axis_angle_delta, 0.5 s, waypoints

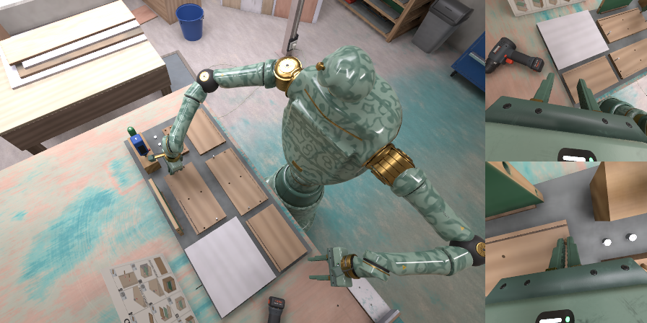R 578 -362 57, 26 -2 -97, -8 -100 0, 6. L 406 324 246, 49 -41 -77, -64 -77 1, 45. Base. Camera 665 216 1183, -30 -33 -89, -78 62 4

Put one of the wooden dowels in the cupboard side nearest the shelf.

right position: 0.1 -0.1 -1.0; gripper: 0.0
left position: 0.1 0.0 0.0
base: 0.0 0.0 0.0
